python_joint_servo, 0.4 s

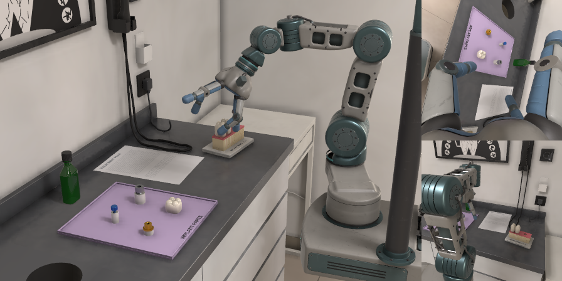R joints 74 -75 -18 116 -33 45 60, 460 -13 244, 48 40 -78, 82 -52 24, 94, tips 0 -55 157, 124 0 138, 0 58 158, -124 0 138. Torso joints 586. Camera -52 1443 837, 30 -87 -39, -95 -33 -1
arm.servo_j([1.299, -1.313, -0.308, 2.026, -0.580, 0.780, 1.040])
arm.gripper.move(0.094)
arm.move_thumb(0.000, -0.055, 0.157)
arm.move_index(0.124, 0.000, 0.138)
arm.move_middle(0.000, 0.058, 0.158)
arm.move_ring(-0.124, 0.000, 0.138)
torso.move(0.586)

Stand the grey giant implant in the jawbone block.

arm.servo_j([0.845, -1.339, -0.151, 1.760, 0.219, 1.161, 0.533])
arm.gripper.move(0.070)
arm.move_thumb(0.000, -0.042, 0.157)
arm.move_middle(0.000, 0.046, 0.158)
